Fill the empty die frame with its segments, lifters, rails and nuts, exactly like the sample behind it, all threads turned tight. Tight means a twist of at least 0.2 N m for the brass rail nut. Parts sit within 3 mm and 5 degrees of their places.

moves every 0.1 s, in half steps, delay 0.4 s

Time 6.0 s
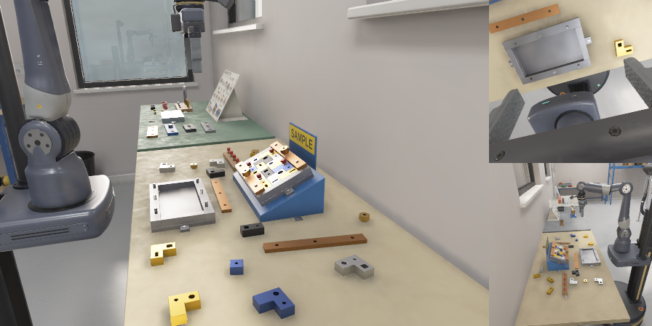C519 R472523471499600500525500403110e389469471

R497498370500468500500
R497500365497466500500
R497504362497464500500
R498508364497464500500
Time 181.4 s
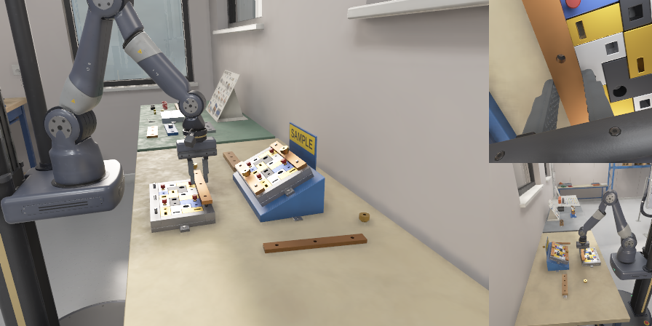C519 R465607503501600497403500475028e417478507

R500508500
R500508500
hold
hold
hold
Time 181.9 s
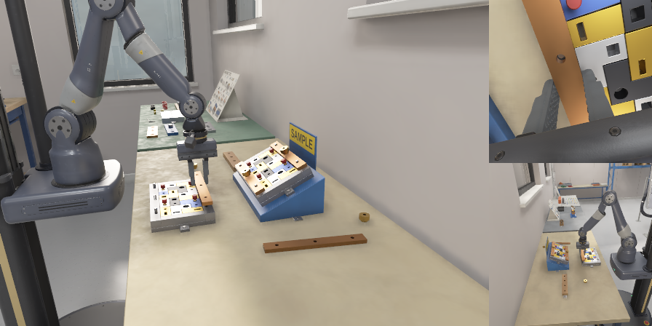C519 R466608503501600496403500475028e418479507

R499506498
R499514498
R499512498
R497504500
R497500500
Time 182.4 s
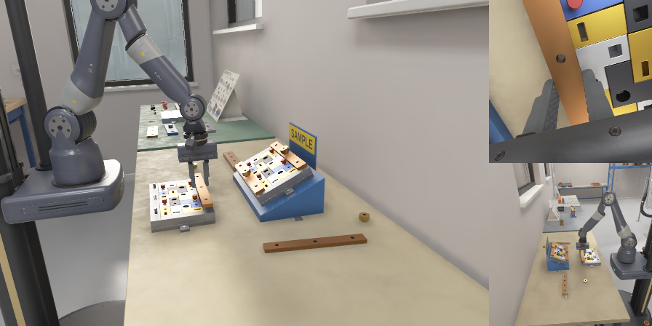C519 R466609503501600496403500475028e419480507

hold
hold
R499502498500500500510
R499502498500500500505
